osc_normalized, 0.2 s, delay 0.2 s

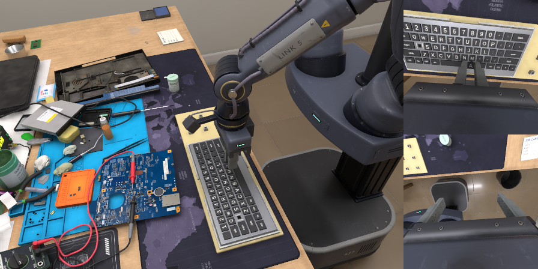R 392 -317 305, 0 0 -100, 0 -100 0, 110. L 478 180 65, 0 0 -100, 0 -100 0, 14. Base. Camera 634 619 596, -15 -71 -69, -97 26 -6

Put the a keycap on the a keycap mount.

[0.000, 0.000, 0.000, 0.000, 0.000, 0.000, -1.00, 0.041, 0.244, -0.027, 0.000, 0.000, 0.000, 1.00, 0.000, 0.000, 0.000]
